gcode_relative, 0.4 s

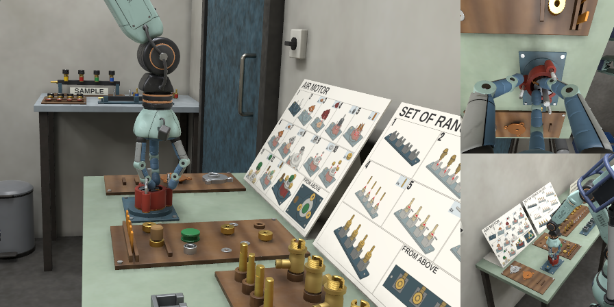R 375 21 63, 0 0 -100, -87 49 0, 25, tips 0 -34 147, 13 5 148, -12 5 146. Base. Camera 225 -1052 364, 27 94 -22, 96 -26 4

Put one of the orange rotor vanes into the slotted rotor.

G91 G1 X0.1 Y0.3 Z9.9 A0.0 B0.0 C0.0 S22.0
M100 (index) -1.4 0.6 -3.1
